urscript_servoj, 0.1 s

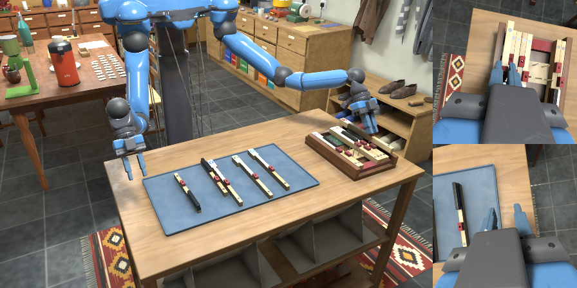R joints 22 33 100 14 -98 -17, 653 -394 128, 61 1 -79, 2 -100 0, 34. L joints 28 56 52 18 -75 -29, 764 511 110, 62 -2 -79, -3 -100 0, 13. Torso joints 546. Base. Camera 1559 -524 775, -78 35 -52, 43 90 -2
servoj([0.3848, 0.5754, 1.7490, 0.2443, -1.7148, -0.2917]) # right
rq_move(162) # right
servoj([0.4898, 0.9719, 0.9036, 0.3152, -1.3022, -0.5090]) # left
rq_move(221) # left
set_torso([0.546])
set_base([0.000, 0.000, 0.0000])

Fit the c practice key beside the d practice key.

servoj([0.4900, 0.9667, 0.8997, 0.3164, -1.2937, -0.5118]) # left
rq_move(255) # left
set_base([0.000, 0.000, 0.0004])
